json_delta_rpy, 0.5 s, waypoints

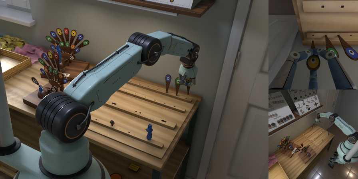R 758 -150 125, 36 0 -93, 46 87 18, 0, tips 0 -6 145, 6 2 146, -9 6 146. Base. Camera -489 -472 919, 74 38 -56, 47 -88 3

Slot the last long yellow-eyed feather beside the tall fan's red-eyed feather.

{"arm": {"position": {"x": -0.1, "y": 0.0, "z": 16.8}, "grip": 0.09, "thumb": {"thumb_x": 0.0, "thumb_y": 15.6, "thumb_z": -9.5}, "index": {"index_x": -21.1, "index_y": -10.9, "index_z": -15.8}, "middle": {"middle_x": 23.0, "middle_y": -13.3, "middle_z": -16.3}}, "base": {"forward": 0.0, "left": 0.3, "turn_left": 0.0}}
